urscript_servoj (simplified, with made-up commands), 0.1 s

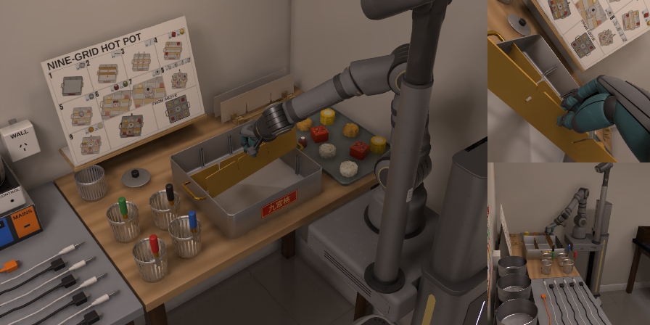R joints -12 -4 30 129 -54 37 80, 395 190 151, 9 -12 -99, 100 1 9, 0, tips 11 35 104, 20 45 105, 5 45 105. Torso joints 519. Base. Camera -623 900 1109, 65 -44 -62, -58 -81 -3
servoj([-0.2124, -0.0688, 0.5223, 2.2559, -0.9459, 0.6457, 1.3914])
rq_move(255)
set_thumb([0.011, 0.035, 0.104])
set_index([0.020, 0.045, 0.105])
set_middle([0.005, 0.045, 0.105])
set_torso([0.519])
set_base([0.000, 0.000, 0.0000])

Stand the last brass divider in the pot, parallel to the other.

servoj([-0.2124, -0.0567, 0.5280, 2.2668, -0.9771, 0.6400, 1.4289])
set_thumb([0.011, 0.047, 0.100])
set_index([0.019, 0.039, 0.103])
set_middle([0.004, 0.038, 0.101])
set_base([0.000, 0.000, -0.0001])
